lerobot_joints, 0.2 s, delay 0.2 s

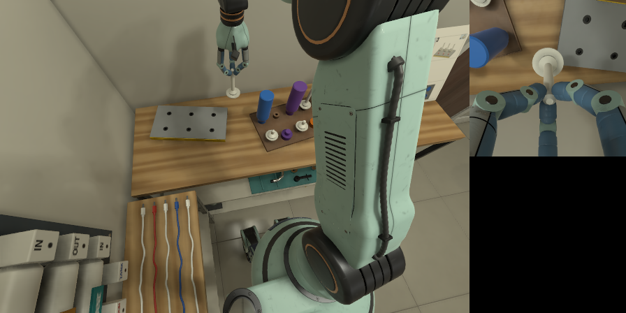R joints -8 26 78 -1 69 -43, 541 71 1074, -1 0 -100, 64 77 -1, 6, tips 0 -10 146, 11 7 146, -9 6 145. Torso joints 278. Base. Head -14 64. Camera 32 195 1507, 42 -11 -90, -25 -97 0
{"j1.pos": -7.5, "j2.pos": 25.5, "j3.pos": 78.3, "j4.pos": -1.1, "j5.pos": 69.0, "j6.pos": -42.5, "grip.pos": 4, "thumb_x.pos": 0.0, "thumb_y.pos": -10.0, "thumb_z.pos": 145.8, "index_x.pos": 11.0, "index_y.pos": 6.8, "index_z.pos": 145.8, "middle_x.pos": -9.1, "middle_y.pos": 5.5, "middle_z.pos": 145.4, "t1.pos": 278.3, "forward.pos": 0.0, "left.pos": 0.0, "turn_left.pos": 0.0, "pan.pos": -14.4, "tilt.pos": 64.1}

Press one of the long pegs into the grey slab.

{"j1.pos": -13.6, "j2.pos": 35.9, "j3.pos": 70.3, "j4.pos": -1.7, "j5.pos": 66.8, "j6.pos": -31.0, "grip.pos": 19, "thumb_x.pos": 0.0, "thumb_y.pos": 16.0, "thumb_z.pos": 128.8, "index_x.pos": -21.0, "index_y.pos": -12.2, "index_z.pos": 118.8, "middle_x.pos": 21.0, "middle_y.pos": -11.5, "middle_z.pos": 119.4, "t1.pos": 278.3, "forward.pos": 0.0, "left.pos": 0.0, "turn_left.pos": 0.0, "pan.pos": -14.4, "tilt.pos": 64.1}
